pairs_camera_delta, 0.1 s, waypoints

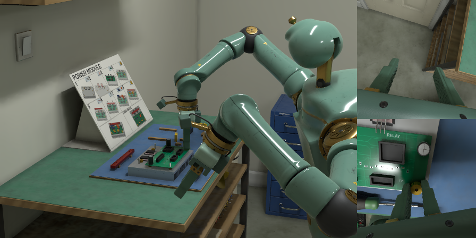R 26 83 1960, -1 96 28, -4 -28 96, 18. L 13 148 1319, -54 76 36, 25 -27 93, 60. Camera 702, 1 -96 -29

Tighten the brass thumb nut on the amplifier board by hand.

R: position x=+0 y=+2 z=+1 rotation rx=-0.6 ry=+25.4 rz=+7.4 grip=-9 | L: position x=+0 y=+0 z=+0 rotation rx=+0.5 ry=+0.0 rz=+0.1
